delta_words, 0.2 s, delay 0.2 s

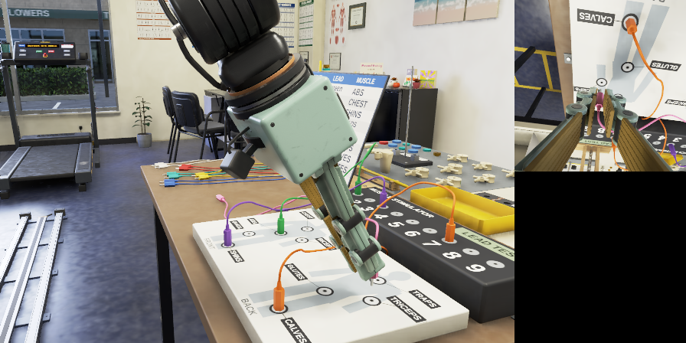R 130 240 498, 48 86 18, -34 0 94, 12. Base. Camera 1117, 0 25 97, 100 0 0

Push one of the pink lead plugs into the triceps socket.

R down 8 away 1 tipaway 0 close 12 B500500500
